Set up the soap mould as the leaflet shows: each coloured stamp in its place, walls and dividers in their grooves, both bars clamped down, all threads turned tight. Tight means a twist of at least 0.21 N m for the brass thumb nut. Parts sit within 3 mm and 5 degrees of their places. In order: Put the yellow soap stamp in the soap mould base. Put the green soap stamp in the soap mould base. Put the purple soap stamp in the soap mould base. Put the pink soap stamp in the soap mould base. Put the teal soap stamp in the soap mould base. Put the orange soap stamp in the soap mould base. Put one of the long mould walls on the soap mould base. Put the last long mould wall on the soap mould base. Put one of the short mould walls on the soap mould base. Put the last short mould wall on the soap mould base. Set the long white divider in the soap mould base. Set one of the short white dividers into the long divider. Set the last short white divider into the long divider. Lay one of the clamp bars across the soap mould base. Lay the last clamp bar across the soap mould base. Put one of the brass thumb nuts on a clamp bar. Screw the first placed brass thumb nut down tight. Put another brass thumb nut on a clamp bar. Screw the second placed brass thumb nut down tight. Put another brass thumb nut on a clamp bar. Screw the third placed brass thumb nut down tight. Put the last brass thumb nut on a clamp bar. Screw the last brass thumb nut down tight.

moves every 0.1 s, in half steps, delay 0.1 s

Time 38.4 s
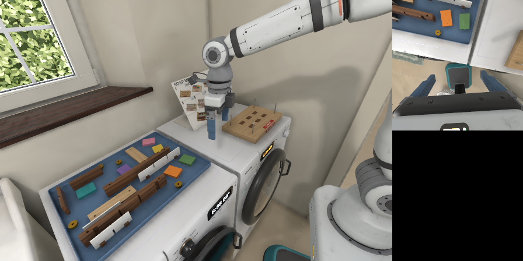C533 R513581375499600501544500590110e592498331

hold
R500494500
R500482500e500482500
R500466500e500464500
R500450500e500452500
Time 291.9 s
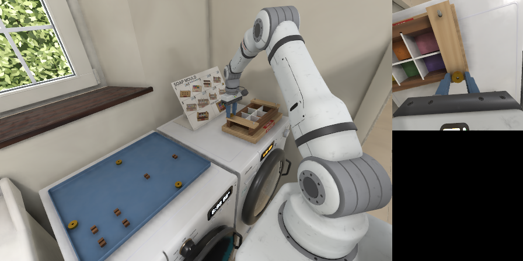C533 R540619466500600500427500432034e552513387

R500498500499384502500
R500500500499386502500
R501500498502386501500
R501500498502384501500
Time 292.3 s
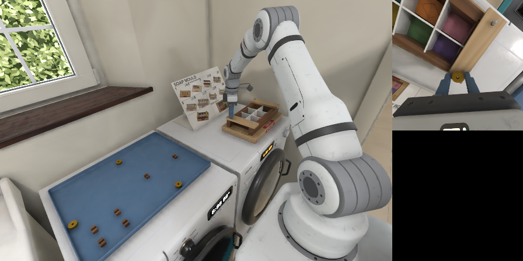C533 R540619466500600500499500400034e552513387

R500500500500384500500
R500500500499384502500
R498500499499386502500
R500500500500386500500
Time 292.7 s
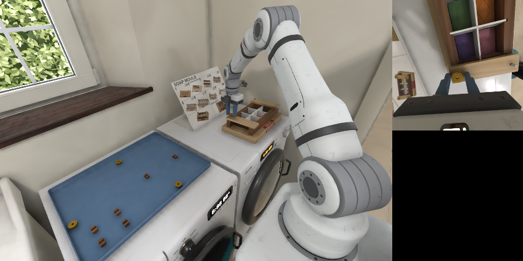C533 R540619466500600500572500430034e552513387

R500500500500384500500
R500500500499384502500
R500498500499386502500
R500498500502386501500
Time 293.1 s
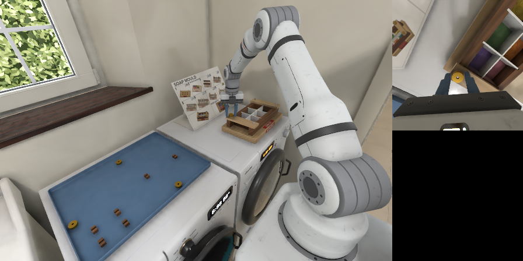C533 R540619466500600500600500503034e552513387

R500498500502384501500
R501500498500384500500
R500500500500384500500
R500500500499384502500
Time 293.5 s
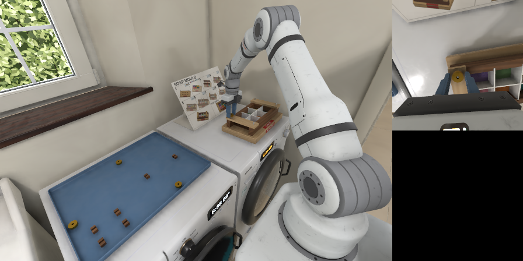C533 R540619466500600500567500574034e552513387

R500500500499386502500
R501500498500386500500
R500500500502384501500
R500498500500384503500
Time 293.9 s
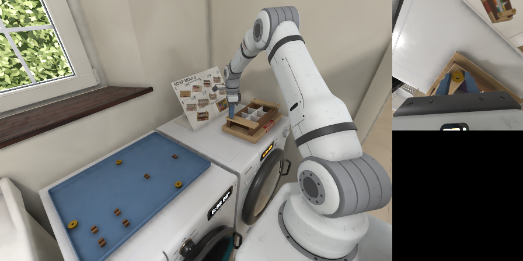C533 R540620466500600500493500600034e552513387

R500500500499386502500
R500500500500410500500
R500500500500452500500
R500498500
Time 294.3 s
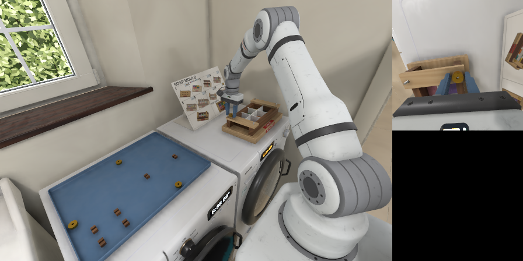C533 R540620466500600499427500568034e552513387

R500498500500498500500
R500498500500500500466
hold
hold
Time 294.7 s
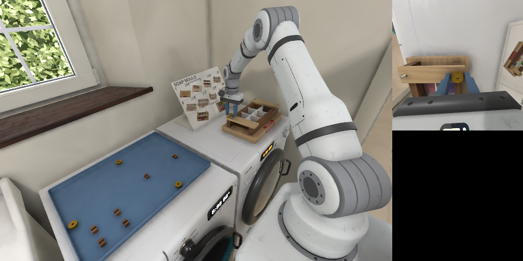C533 R540619466500600500422500563034e552513387

hold
hold
hold
R501500498500524500500
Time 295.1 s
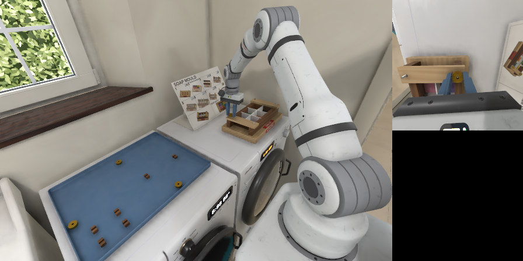C533 R540619466500600499422500563026e552513387

R501500498501566498500
R501500498501600498500
R501500498501614498500
R501500498500616500500
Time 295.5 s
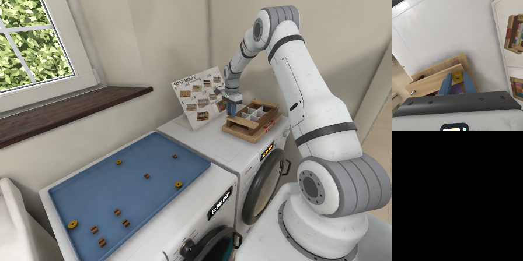C533 R540619466500600500461500592026e552513387

R501500498500616500500
R501500498498616499500
R501500498498616499500
R501500498498614499500
